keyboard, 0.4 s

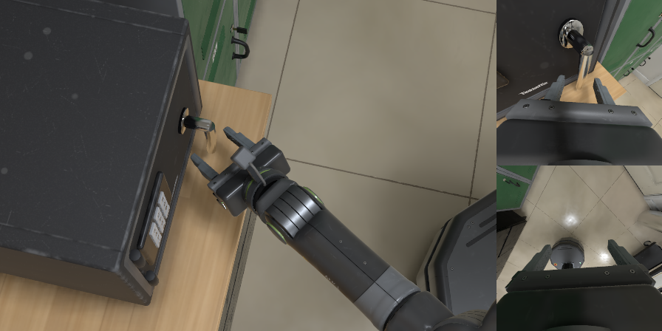R 558 1005 967, 0 100 0, 85 0 53, 110. L -58 1118 394, -56 52 65, 75 -1 66, 56. Camera 2104, -1 95 31, 100 1 0

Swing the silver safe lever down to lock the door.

R> d1 L> d69 r23 s38 z54
